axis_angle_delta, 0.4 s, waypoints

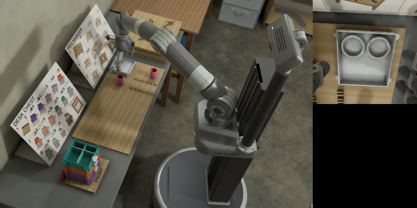R 553 -471 79, 0 0 -100, -26 -96 0, 116, tips 0 -72 178, 30 69 179, 0 68 179, -30 68 179. Base. Camera 458 1107 1608, -6 -63 -77, -100 -3 9

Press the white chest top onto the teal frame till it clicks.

position: -0.1 0.0 -4.5; rotation: -0.04 0.07 -1.00 0.5; gripper: 12.4; thumb: 0.0 -0.3 -0.2; index: 0.0 0.4 -0.1; middle: 0.0 0.5 -0.1; ring: 0.0 0.5 -0.1
base: 0.0 0.0 0.0
